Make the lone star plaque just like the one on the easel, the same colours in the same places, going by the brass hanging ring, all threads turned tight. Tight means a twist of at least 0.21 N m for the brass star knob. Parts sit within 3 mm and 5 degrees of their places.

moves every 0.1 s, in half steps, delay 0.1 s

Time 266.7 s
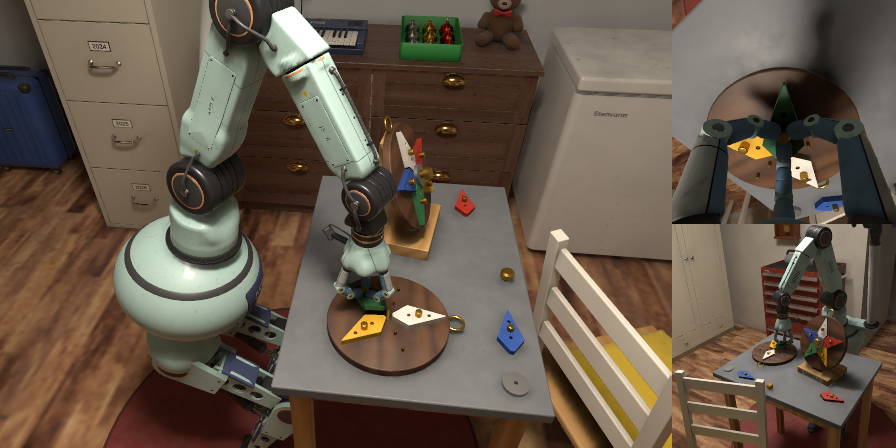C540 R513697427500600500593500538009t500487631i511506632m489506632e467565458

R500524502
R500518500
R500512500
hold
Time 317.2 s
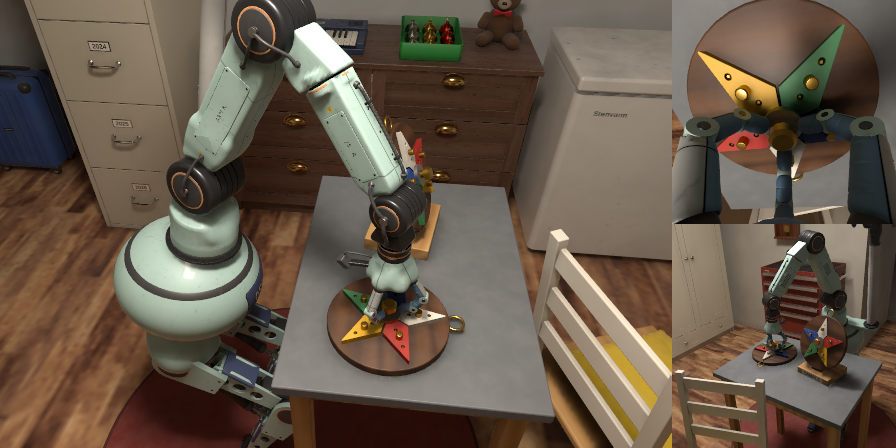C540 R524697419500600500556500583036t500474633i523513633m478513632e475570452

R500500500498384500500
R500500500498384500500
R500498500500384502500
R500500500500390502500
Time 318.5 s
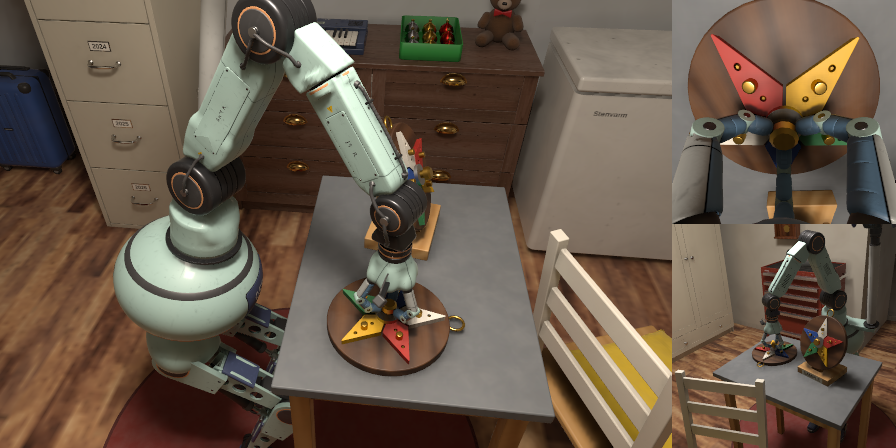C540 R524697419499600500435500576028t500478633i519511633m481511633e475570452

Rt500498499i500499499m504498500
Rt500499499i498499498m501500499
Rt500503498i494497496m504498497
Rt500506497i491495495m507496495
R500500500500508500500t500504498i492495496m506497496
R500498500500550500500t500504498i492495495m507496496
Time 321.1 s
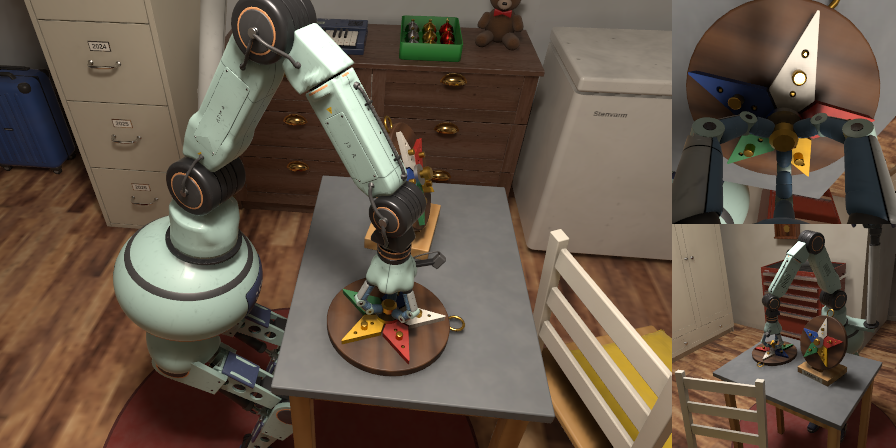C540 R524698418500600500459500409023t500480631i516511632m483510632e475570452

R502498502500616500500
R502500502500616500500
R502500502500616500500
R502498502498618500500
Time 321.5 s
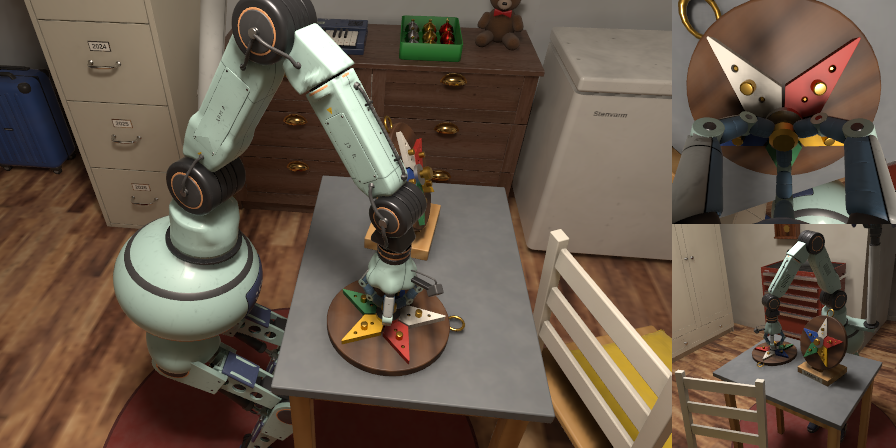C540 R524698418500600500404500473023t500480631i516511632m483510632e476570452

R502498502498610500500
R502500502500566498500
R502500500500524498500
R502498500500504500500
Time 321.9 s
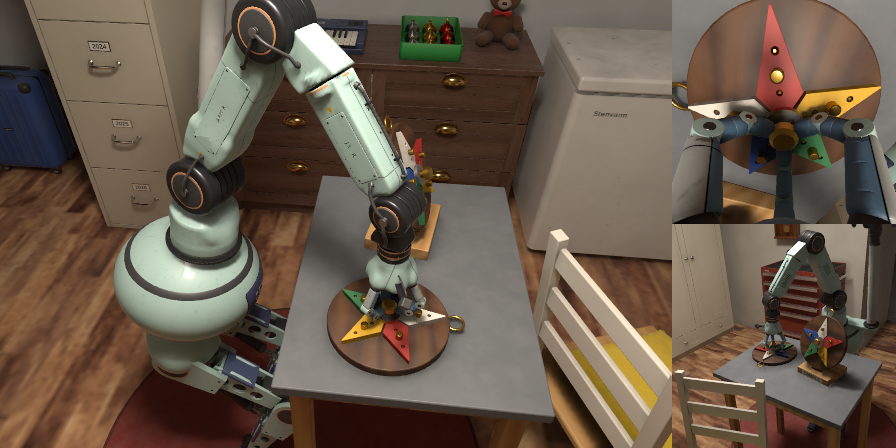C540 R524698419500600500407500536023t500480631i516510632m484510632e475570452

hold
hold
R502500500500498500500t500504498i492494495m507496496
R502500500500488500500t500501500i497498499m503498499
R502498500500446500500t500499500i501500500m499500500
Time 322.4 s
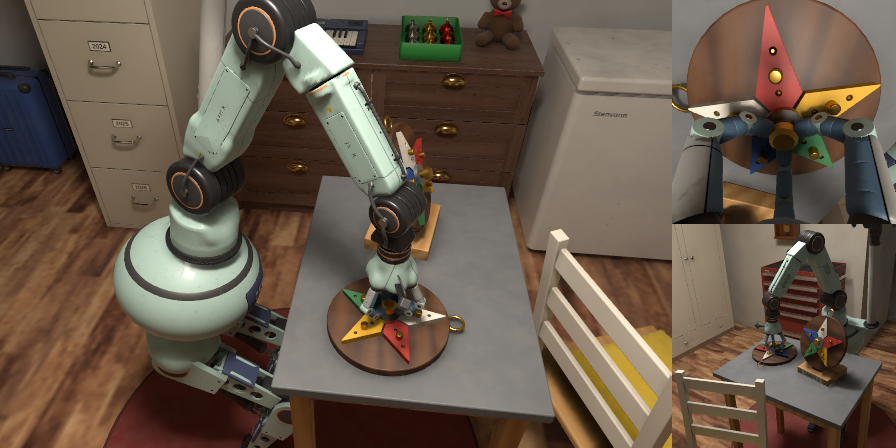C540 R524698419500600500407500536023t500480631i517510632m484510632e476570452

R502500500500404500500t500497500i503501500m497502500
R502500500500386500500t500495500i504502500m496503500
R500500500500384500500t500496500
R500500500500382500500
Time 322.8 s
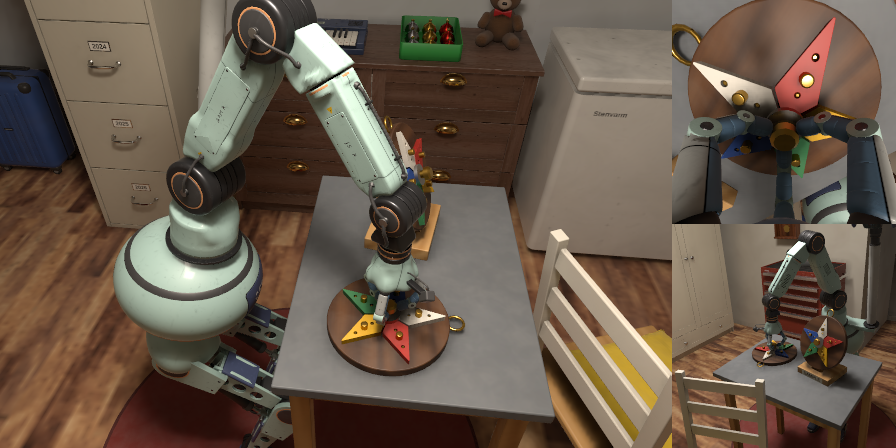C540 R524697419500600500403500477030t500477632i520512633m481511632e475570452

R500500500500382500500i502500500m498501500
R500500500500382500500
R500500500500384500500t500500501
R500500500500384500500
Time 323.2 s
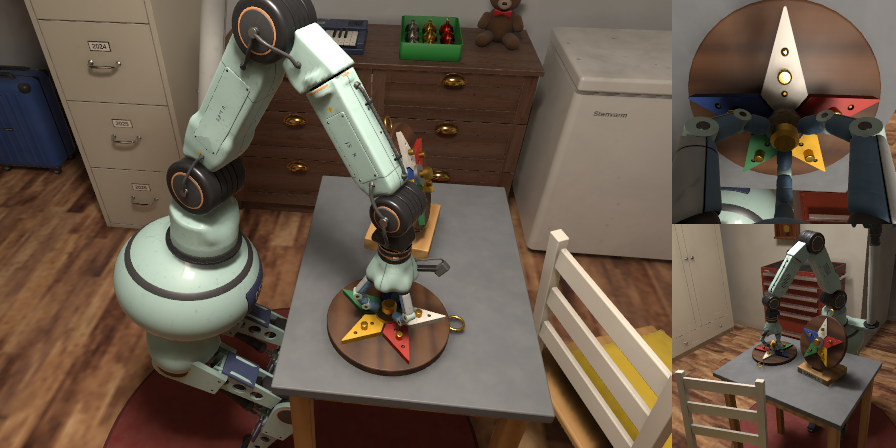C540 R524697419500600500457500410035t500474632i522513633m478513632e475570452

R500500500500386500500
R500500500500384500500
R500500500500382500500
R500500500498384500500
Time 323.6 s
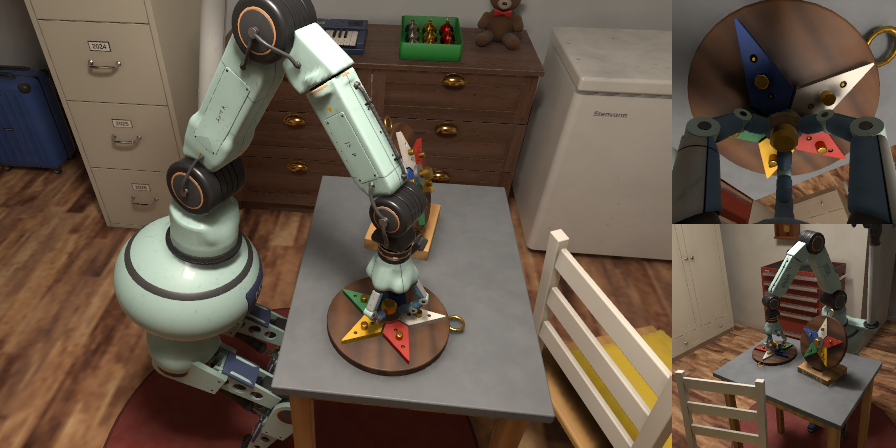C540 R524697419500600500543500410036t500474633i522513633m478513632e475570452

R500500500498382500500
R500500500500384502500
R500500500500384502500
R500500500500382500500
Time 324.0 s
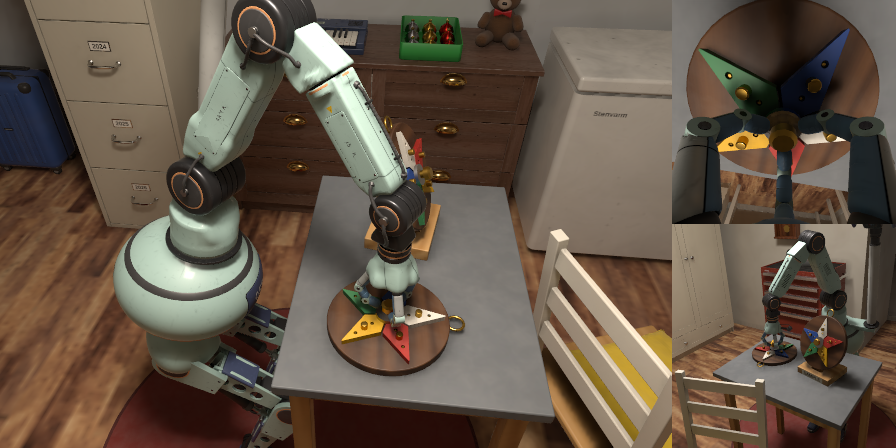C540 R524697419500600500597500475036t500474633i522513633m478513632e475570452

R500500500500382500500
R500500500500382500500
R500500500500384500500
R498500500500384500500
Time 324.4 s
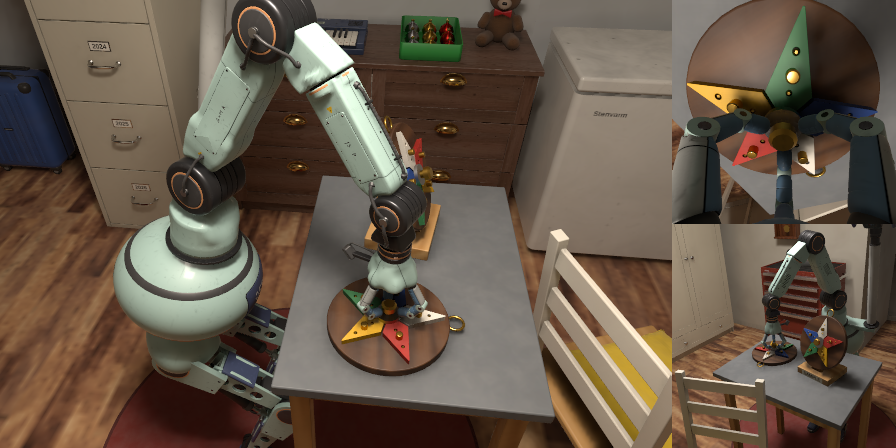C540 R524697419500600500580500560036t500474633i522513633m478513632e475570452

R500500500498384500500
R500500500498384500500
R500500500500384502500
R500500500500382502500
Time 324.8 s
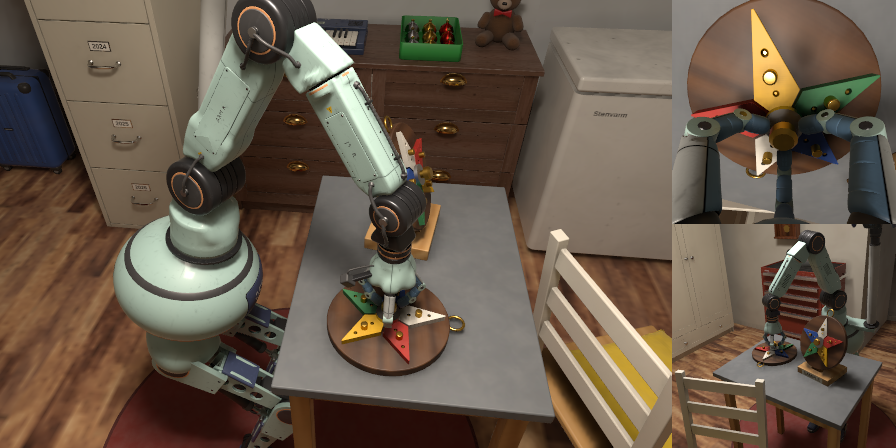C540 R524697419500600500504500600036t500474633i522513633m478513632e475570452

R500500500500392500500
R500498500500434500500
R500498500500476500500
R500500500
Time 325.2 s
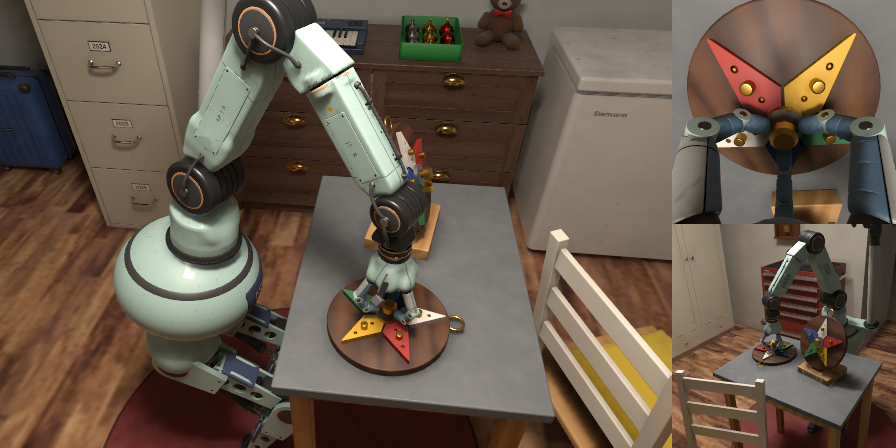C540 R524697419499600500436500577036t500474633i522513633m478513632e475570452

hold
Rt500505500i495497500m504497501
hold
Rt500505500m504497500
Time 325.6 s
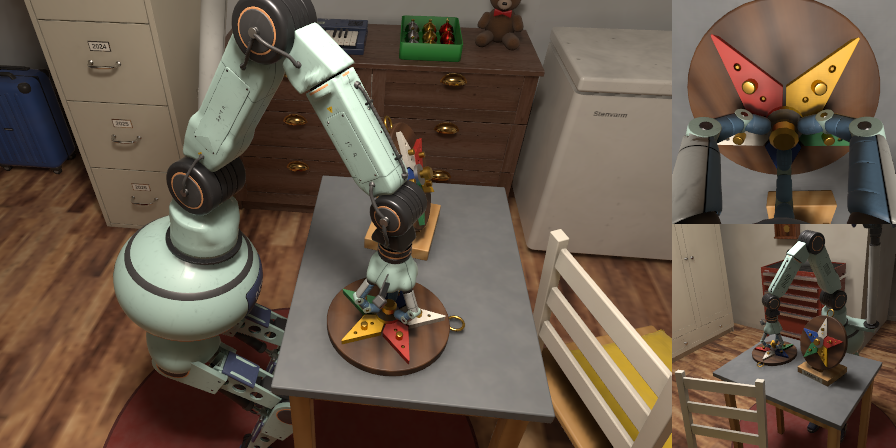C540 R524697419499600500435500576031t500477633i520512633m479512633e475570452

Rt500503500m505497500
Rt500498500i500500499m505497500
Rt500500499i497498498m502499498
Rt500503497i493496495m505497495
Rt500506497i491495495m507496494
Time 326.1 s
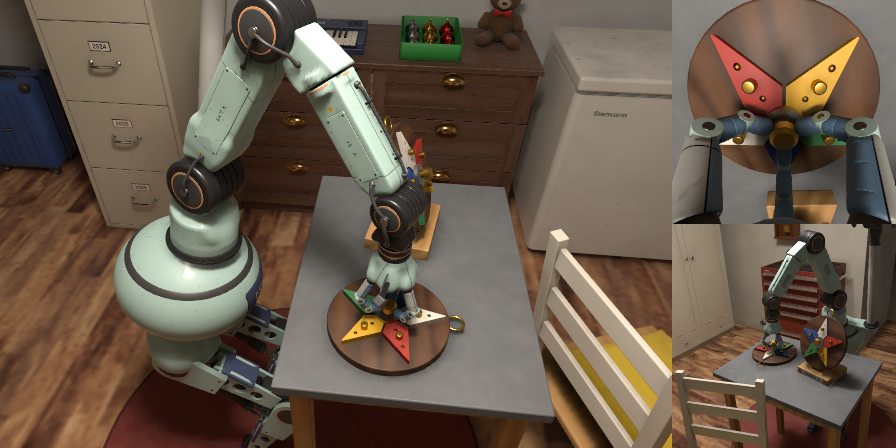C540 R524697419499600500435500576026t500478633i519511633m483510633e475570452

R500500500500508500500t500505497
R500500500500550500500
R500500500500594498500
R500498500500614498500
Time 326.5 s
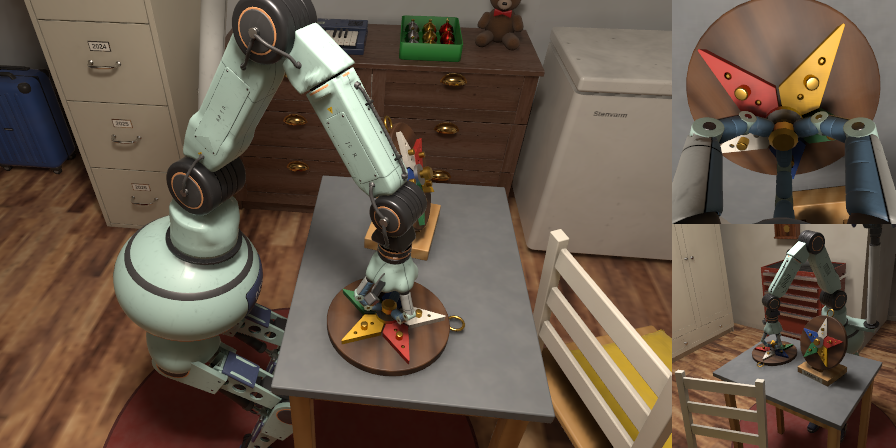C540 R524698419500600500467500594024t500479632i517510632m484510632e475570452

R500498500500616500500t500505497i491495495m508495495
R500500500500618500500t500506496i490495494m509494494
R500500500500618500500m510494494
R500498500502616500500
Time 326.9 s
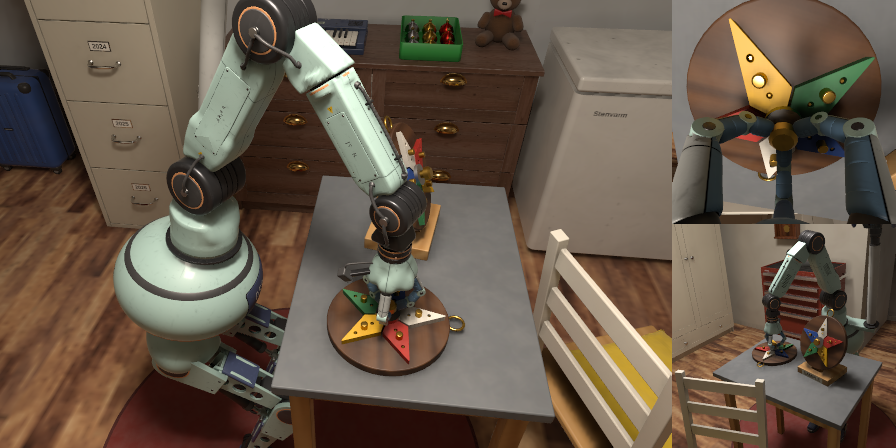C540 R524698419500600499543501590023t500479631i517510632m484509632e475570452

R500498500502616500500i490494494
R498500500500616500500
R498500500500616500500
R498498500500616500500
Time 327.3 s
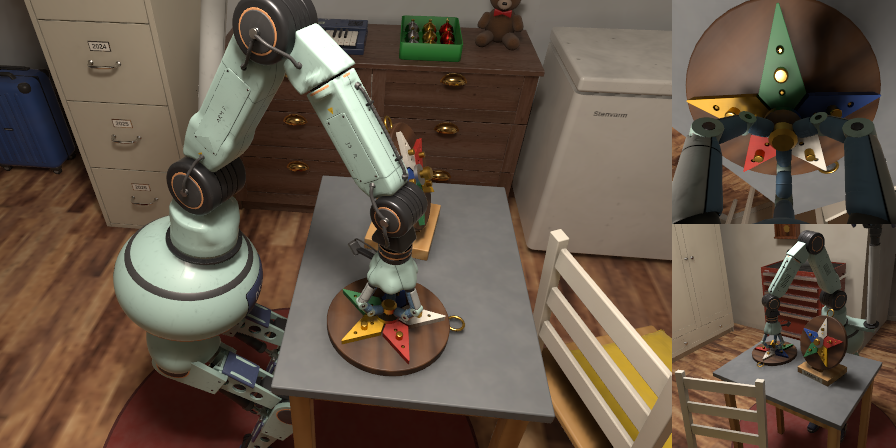C540 R524698418500600500599500513023t500479631i516510632m484509632e476570452

R498500502500616500500
R498500502500618500500
R498500502500618500500
R498500502500616500500
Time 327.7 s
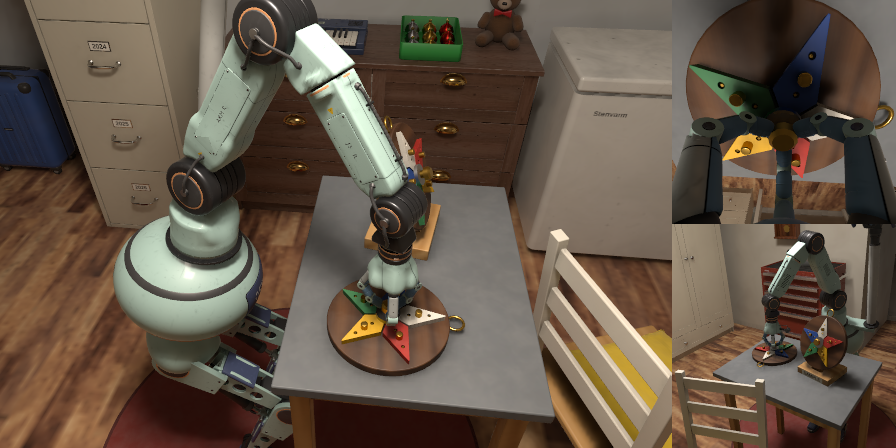C540 R524698418500600500580500440023t500480631i516510632m484510632e476570452

R498500502500618500500
R499500504500618500500
R501500504500618500500
R501500504500616500500
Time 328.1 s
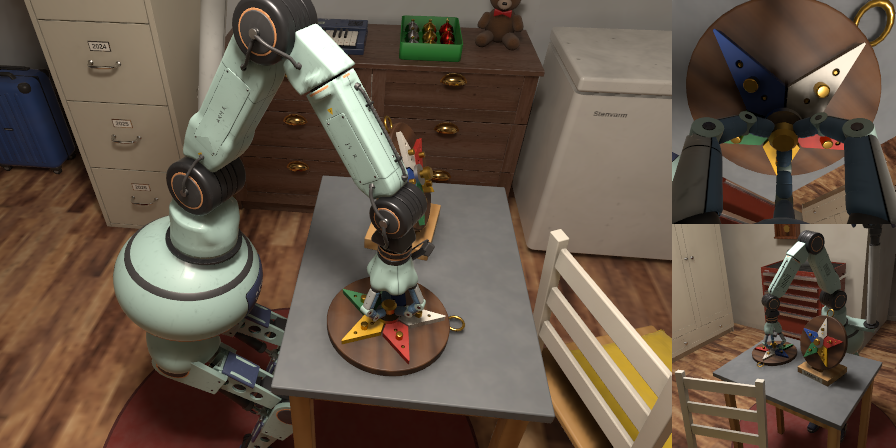C540 R524698418500600500503500400023t500480631i516510632m484510632e476570452

R501500504498616500500
R501500504498618500500
R502500502500618498500
R502500502500618498500
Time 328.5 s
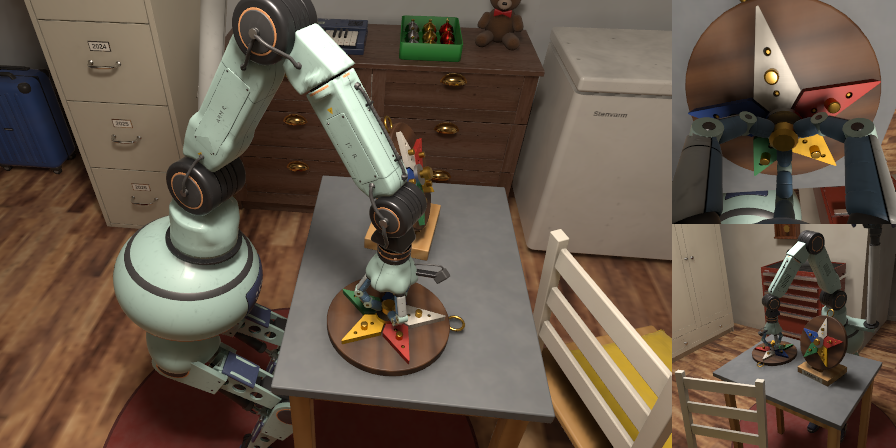C540 R524698418499600500424500435023t500480631i517510632m484510632e476570452

R502500502500616500500
R502500502500616500500t500506497m508493494
R502500502500610500500
R502500502500570500500
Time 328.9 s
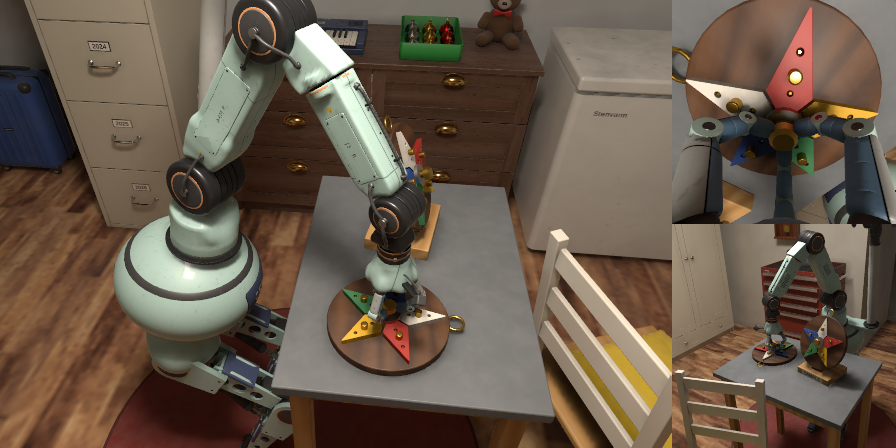C540 R524698419500600500401500517023t500480631i517510632m484509632e476570452

hold
hold
hold
Rt500503499i494497497m504497498
R502500500500488500500t500500499i499500500m501500500
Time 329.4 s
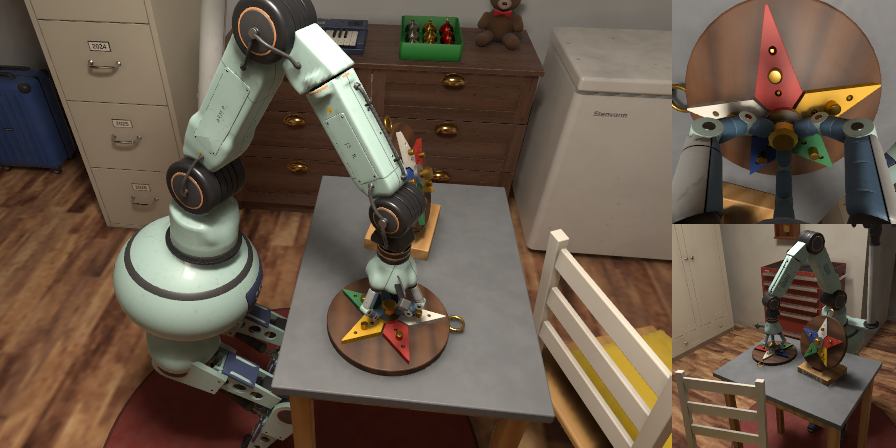C540 R524698419500600500407500536023t500479631i517510632m484509632e476570452

R502500500500448500500t500498500i502501500m498501500
R502500500498406500500t500496500i503501500m497502500
R502500500498386500500t500496500i504501500m497502500
R500500502500384500500
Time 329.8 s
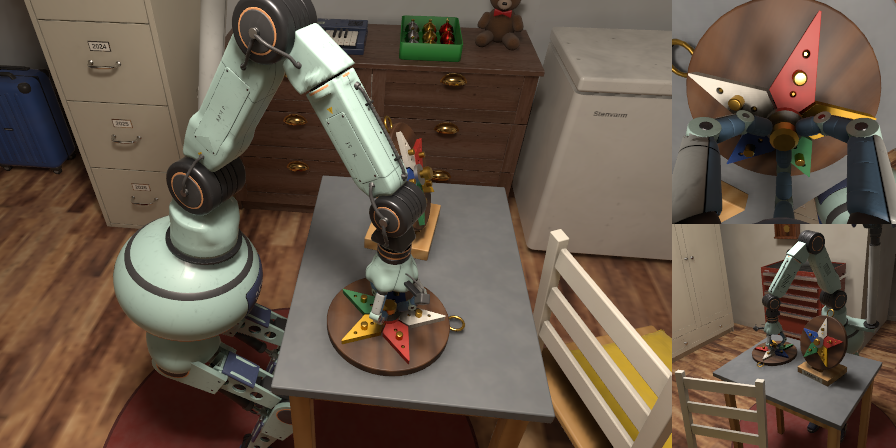C540 R524698419500600499401500488029t500476632i519512632m481511632e476570452

R500500500502386500500m497502500
R500498500500386500500t500500501i501501500
R500500500500386500500t500500501
R500500500500384500500i501500500
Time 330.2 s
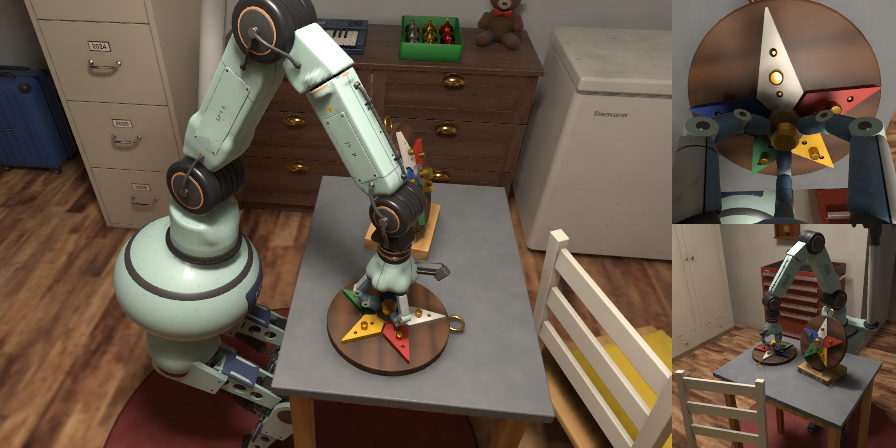C540 R524698419500600500445500416034t500475632i521513632m478513632e475570452

R500500500500384500500i501500500
R500498500500386500500
R500498500500386502500
R500500500498386500500
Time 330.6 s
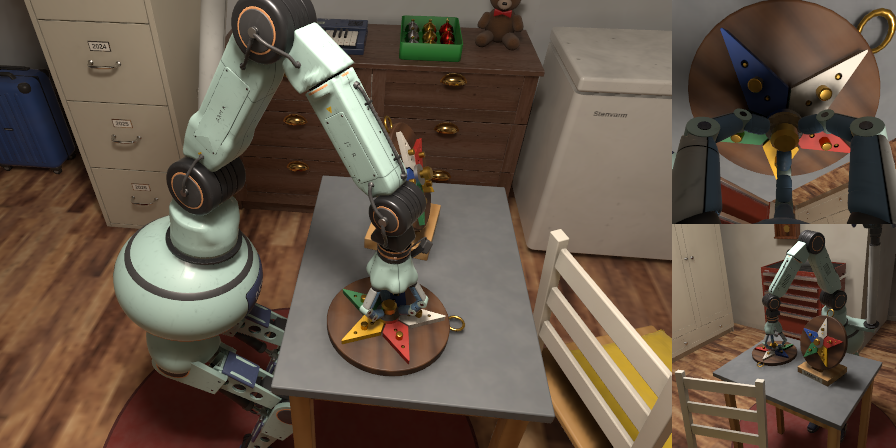C540 R524697419500600500529500404035t500475632i522513632m478513632e475570452

R500500500500384500500
R498500500500384500500
R500500500500386500500
R500500500500384500500
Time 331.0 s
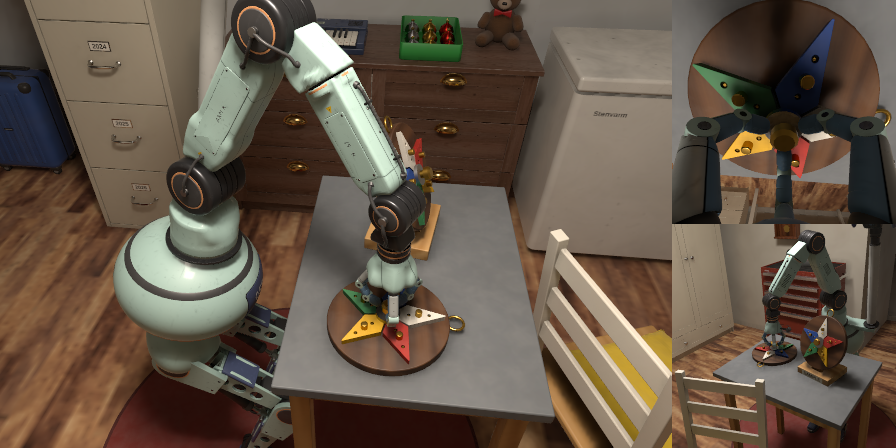C540 R524697419500600500592500461035t500475632i522513633m478513632e475570452

R500500500498384502500
R500498500498384500500
R500498500500386500500
R500500500500384502500
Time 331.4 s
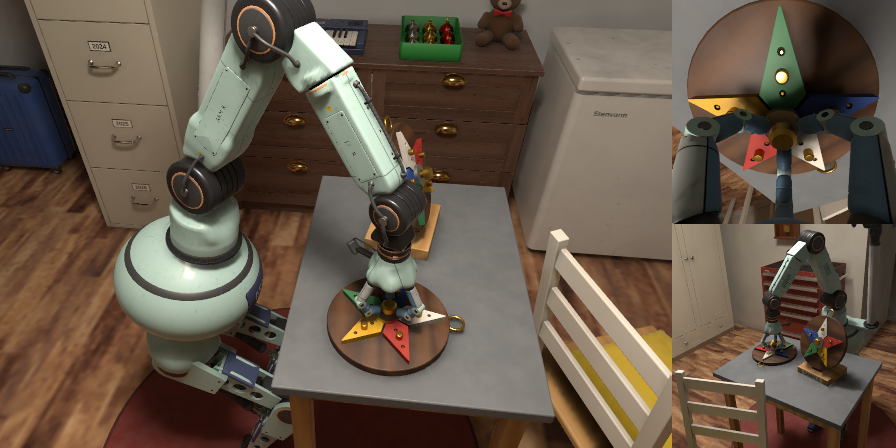C540 R524697419500600500583500556035t500475632i522513633m478513632e475570452

R500500500500386502500
R500500500500386500500
R500500500500386500500
R500500500500394500500
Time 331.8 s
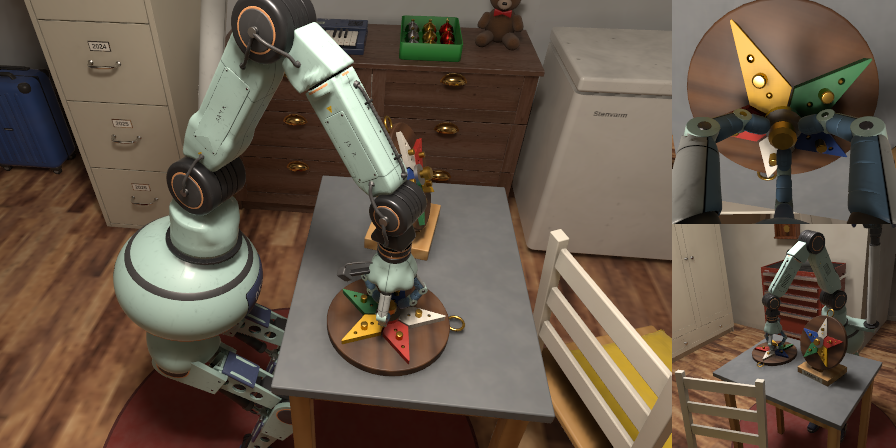C540 R524697419500600500522500598035t500475632i522513633m478513632e475570452

R500500500500432500500
hold
hold
hold
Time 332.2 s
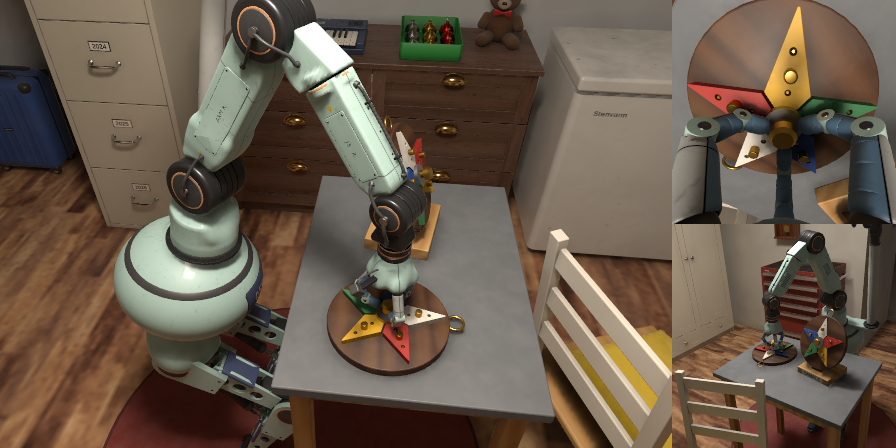C540 R524697419500600500481500598035t500475632i522513633m478513632e475570452

Rt500505500i496498500m504498500
hold
Ri496498500m504498500
Rt500498500i496498500m504497500
Ri496497500m504497500
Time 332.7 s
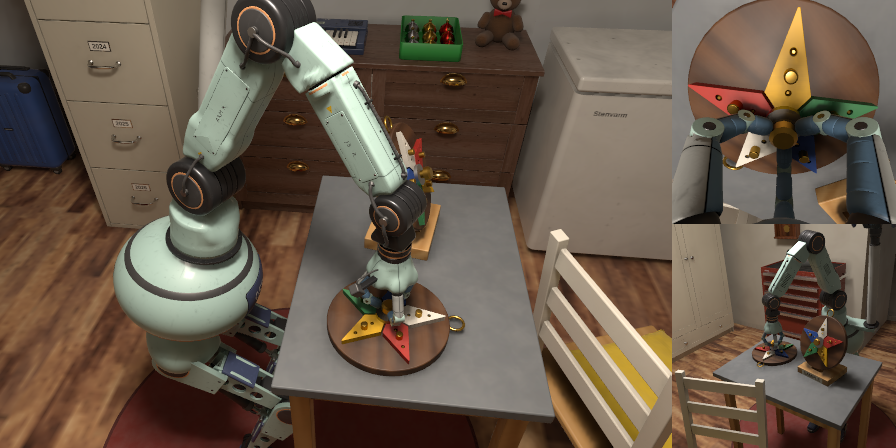C540 R524697419500600500481500598028t500478633i519511633m482511632e475570452

Ri496497500m499500500
Rt500508496i491495494m509495494
R500500500t500516491i482490485m518490485
Ri482490484m519490485
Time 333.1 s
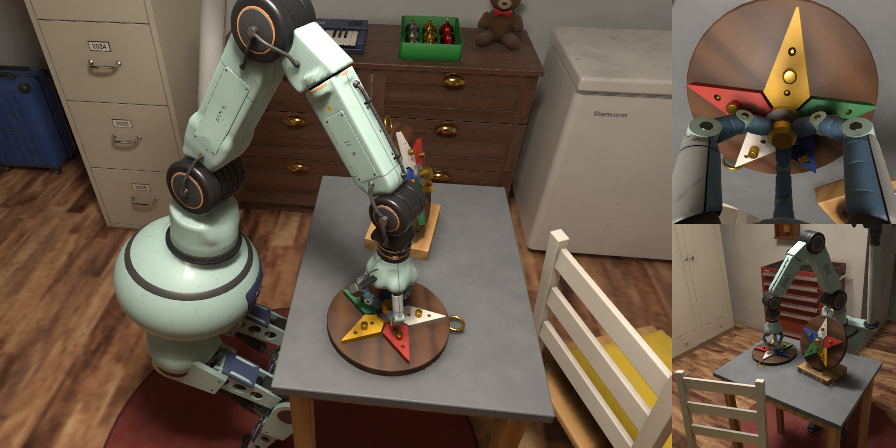C540 R524697419500600500481500598024t500478632i516509632m483509632e475570452

Ri482490486m518490486
R500498500500524500500
R500498500500566500500m518491488
R500498500500596500500i482491487
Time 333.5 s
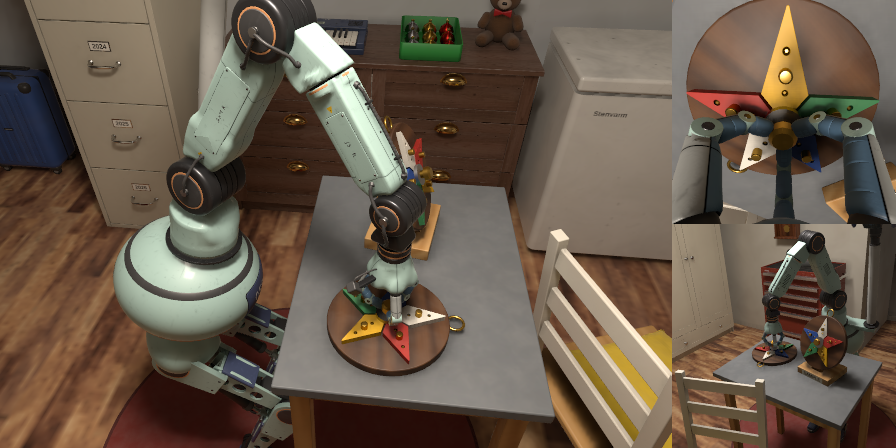C540 R524697419500600500496500600023t500479631i516508631m484509631e475570452

R500498500500606500500t500514492i481491486m518489486
R500498500500606500500t500515491i478490483m520487483
R500500500500606498500t500517489i476489480m522485480
R500500502500608498500t500518488i475489479m523485479
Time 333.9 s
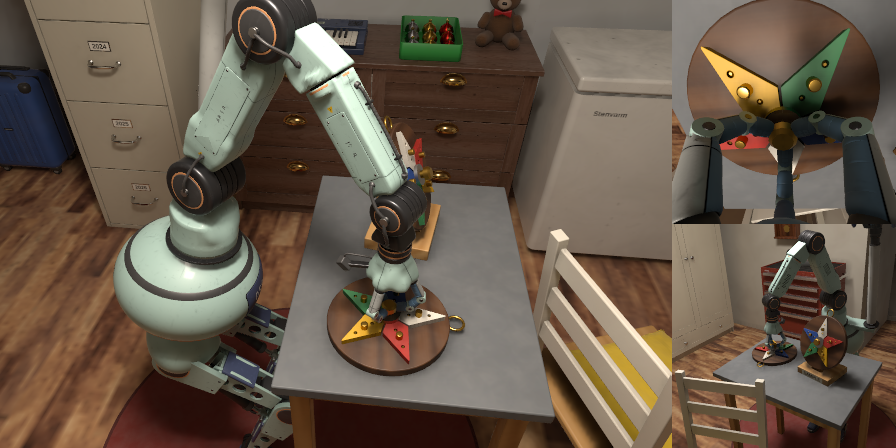C540 R524698419500600500575500566022t500480631i516507631m484510631e475570452

R498498500500608500500
R498500500502608500500i476490480
R498500500502610500500
R498500500500608500500
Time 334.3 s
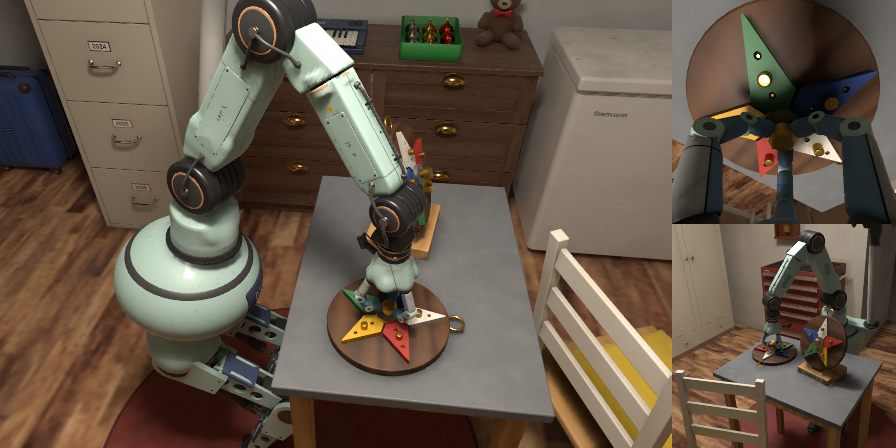C540 R524698419500600500599500489021t500481631i516507631m484511631e475570452

R498500500500608500500
R498500502500606500500
R498502502500606500500
R498504502500606498500t500516489i475491480m523483479
